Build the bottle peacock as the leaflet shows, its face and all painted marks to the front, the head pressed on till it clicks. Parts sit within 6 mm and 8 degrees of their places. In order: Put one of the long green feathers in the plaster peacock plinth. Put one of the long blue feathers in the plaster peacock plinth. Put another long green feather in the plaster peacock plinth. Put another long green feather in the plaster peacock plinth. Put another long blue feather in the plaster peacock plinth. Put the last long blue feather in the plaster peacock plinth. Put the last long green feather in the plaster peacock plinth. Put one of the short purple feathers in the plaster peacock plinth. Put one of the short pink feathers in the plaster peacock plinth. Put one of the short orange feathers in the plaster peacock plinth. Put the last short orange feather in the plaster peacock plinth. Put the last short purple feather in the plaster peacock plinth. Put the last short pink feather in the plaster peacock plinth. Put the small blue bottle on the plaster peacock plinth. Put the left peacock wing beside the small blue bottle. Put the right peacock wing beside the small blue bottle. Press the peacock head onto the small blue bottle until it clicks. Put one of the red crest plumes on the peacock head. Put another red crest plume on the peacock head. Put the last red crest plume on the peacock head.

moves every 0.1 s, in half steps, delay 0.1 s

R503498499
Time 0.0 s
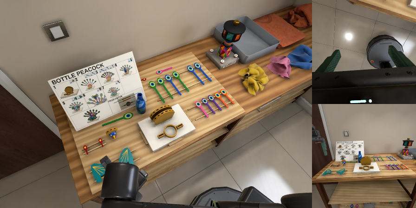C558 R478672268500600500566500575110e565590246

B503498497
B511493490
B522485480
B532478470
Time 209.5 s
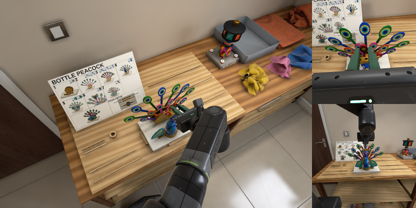C558 R519665347458550576588500548017e498580239

R499502497
hold
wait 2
R497500501
R495500502
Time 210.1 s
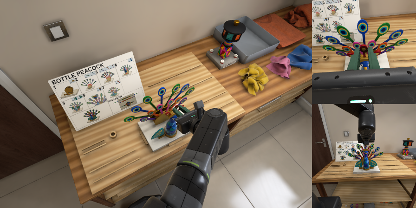C558 R520666346459550576588500547017e499580240

hold
hold
R498500499
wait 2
R497504501
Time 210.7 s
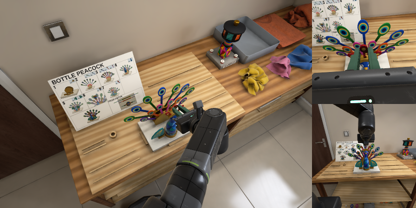C558 R519666347459550576588500547017e499580240

R496512503
R496520503
R497522501
R498520499
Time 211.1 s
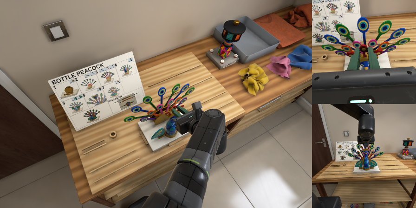C558 R519669347459550576588500547017e500581242

R499516497
hold
hold
hold
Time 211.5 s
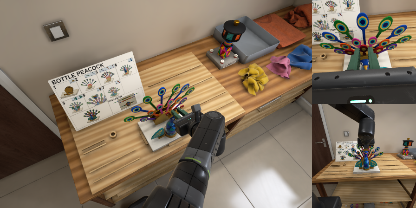C558 R519672347459550576588500547017e501581244

R498500499501500498510
R498500499501500498506
hold
hold
hold
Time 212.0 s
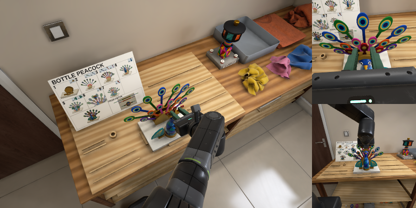C558 R519672347460550577588499547026e501581244

hold
R502494492
R511484476502502501500
R523470455502502501540
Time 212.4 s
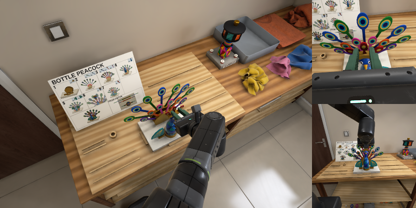C558 R520671346460550577588499547023e501581243

R533456436500500500540
R533456433500498500540
R526466446500498500540
R517478466498498499540
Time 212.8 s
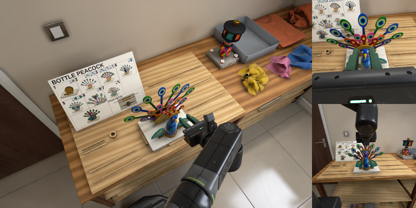C558 R526663333459549577588499547028e496580234

R506490485498500499531
R499498497500500500500
hold
R499500502
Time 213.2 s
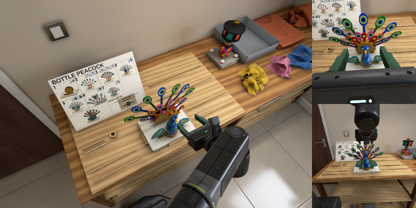C558 R528661330459550576588499548070e493580231

hold
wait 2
R488498509498490495500
R476496519496480486500
R459494532496466479500
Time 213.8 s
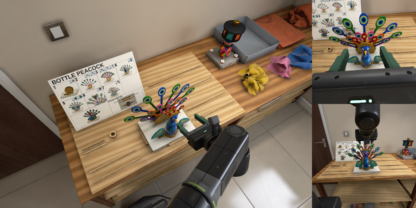C558 R527661331458551575586498550070e494580232

R446490543495456472500
R438490550495452468500
R433490550496450466477
R435492546495448463500
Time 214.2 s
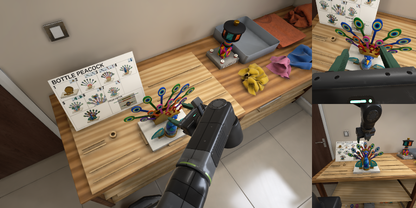C558 R518659338449561561569486571070e497580237

R439494544496450461460
R443498537496450461460
R447502533495452460464
R453508531494454458500
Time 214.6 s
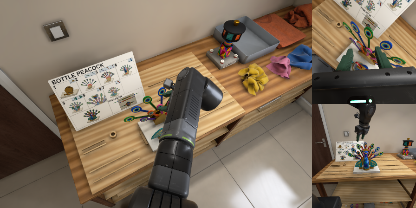C558 R503658349451580535525474593039e498581246

R458512527492454457500
R461516524489456457500
R466522524488458456500
R470526525487460458500
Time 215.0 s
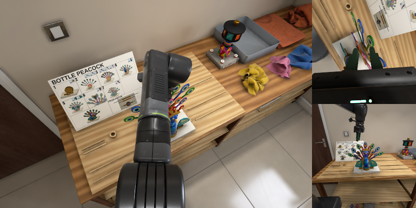C558 R494660356471595515482479596024e494583258

R477528521487466461500
R488530514491476472500
R495532504493488484500
R500534500497496494500
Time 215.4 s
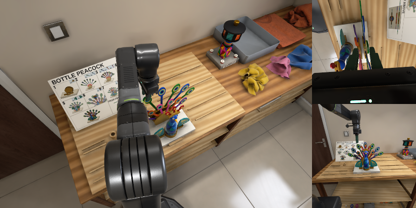C558 R488667361497600502455497589024e488587269

R501532498
R500518496
R499504497
hold
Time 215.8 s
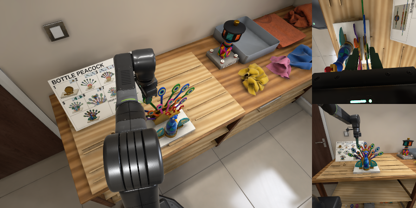C558 R488673361500600500453500588024e487588272

hold
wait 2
R503498495
hold
hold
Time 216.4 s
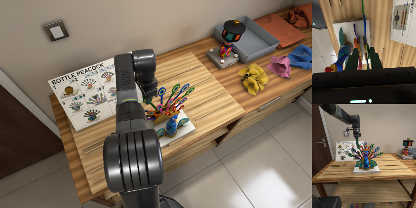C558 R489673361500600500453500588024e487588272

R499498497
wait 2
R498500499500498500500
R496502503500498500488
hold
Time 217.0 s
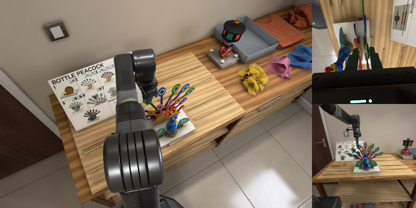C558 R488673361500600500452500588024e487588272

hold
hold
R499498497500500500495
hold
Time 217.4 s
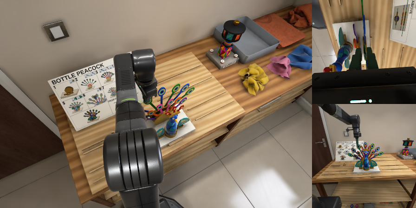C558 R488674361500600500452500588005e487588273

R499498497500500500515
hold
hold
hold
hold
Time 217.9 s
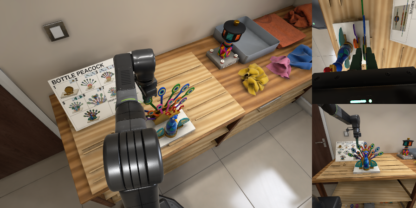C558 R488674361500600500452500588019e487588273

hold
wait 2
R501482498
R501466498502500501500
R499452497504500500500
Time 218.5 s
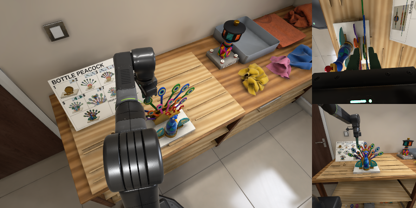C558 R488671361500600500452500588020e487588272

R499442497504500500540
R499428497502500501540
R501420498497500501540
R501432498496500500540
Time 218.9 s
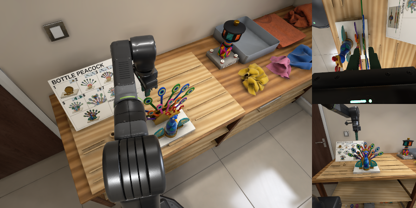C558 R488657361499600502452498588020e488586268

R499452497498500499540
R499476497498500499536
R499492497
R501500498500500500500
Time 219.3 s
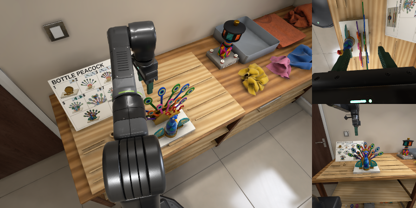C558 R488648361500600500452500588070e488586269

hold
hold
hold
hold
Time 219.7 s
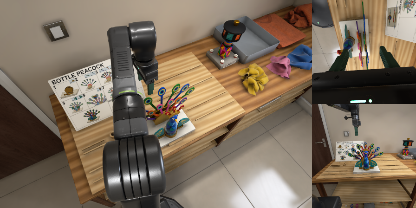C558 R488649361500600500452500588070e488586269

hold
hold
hold
hold
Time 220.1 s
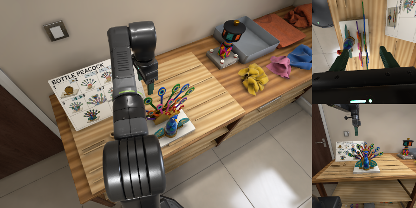C558 R488649361500600500452500588070e488586269

hold
hold
hold
hold
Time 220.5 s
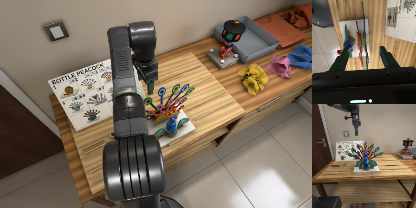C558 R488649361500600500452500588070e488586269

done
